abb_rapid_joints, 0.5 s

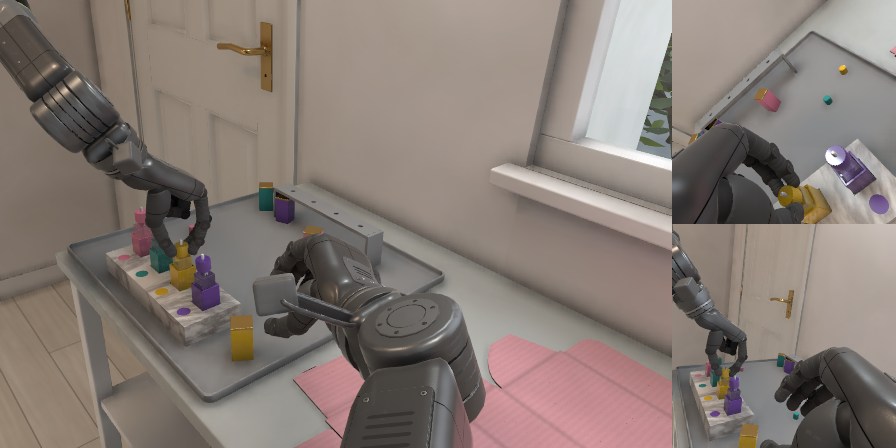R joints 57 78 -54 114 148 -38 -41, 431 -185 159, -8 71 -70, 66 57 50, 36, tips 15 21 124, 21 72 125, 4 72 125, -12 73 122, -28 75 109. L joints 121 32 -114 126 59 -70 97, 459 75 98, 0 0 -100, -100 8 0, 12, tips 16 -32 124, 24 -59 125, 6 -59 125, -10 -41 58, -21 -40 53. Torso joints 184. Base. Camera 149 -551 472, 62 65 -44, 74 -68 5
T_ROB_R: MoveAbsJ [57.5,77.9,-54.2,114.4,147.6,-38.2,-40.5], vmax, fine, tool0;
T_ROB_R: g_MoveTo 36.5;
T_ROB_R: Set_thumb [15.0,20.9,124.5];
T_ROB_R: Set_index [21.0,72.3,125.4];
T_ROB_R: Set_middle [4.1,72.3,125.4];
T_ROB_R: Set_ring [-12.4,73.0,121.7];
T_ROB_R: Set_little [-27.6,74.8,109.4];
T_ROB_L: MoveAbsJ [121.2,32.1,-114.1,125.6,59.4,-70.4,97.5], vmax, fine, tool0;
T_ROB_L: g_MoveTo 11.8;
T_ROB_L: Set_thumb [16.0,-32.5,124.0];
T_ROB_L: Set_index [23.6,-59.2,125.4];
T_ROB_L: Set_middle [5.6,-59.3,125.1];
T_ROB_L: Set_ring [-9.8,-40.9,58.0];
T_ROB_L: Set_little [-21.3,-39.8,52.5];
Set_torso [184.3];
Set_base [0.0,0.0,0.0];

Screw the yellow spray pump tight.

T_ROB_R: MoveAbsJ [57.4,77.9,-54.2,114.3,147.7,-38.2,-40.6], vmax, fine, tool0;
T_ROB_R: g_MoveTo 36.6;
T_ROB_R: Set_thumb [15.1,20.5,124.5];
T_ROB_R: Set_index [20.9,71.9,125.7];
T_ROB_R: Set_ring [-12.5,72.9,121.8];
T_ROB_R: Set_little [-27.5,75.1,109.4];
T_ROB_L: MoveAbsJ [122.3,42.7,-118.5,118.5,83.2,-36.9,26.4], vmax, fine, tool0;
T_ROB_L: g_MoveTo 0.0;
T_ROB_L: Set_thumb [14.7,-45.4,119.9];
T_ROB_L: Set_index [22.5,-53.5,123.1];
T_ROB_L: Set_middle [6.4,-54.7,123.2];
T_ROB_L: Set_ring [-10.7,-43.2,55.9];
T_ROB_L: Set_little [-21.2,-40.5,51.8];
Set_base [-0.1,0.0,0.0];
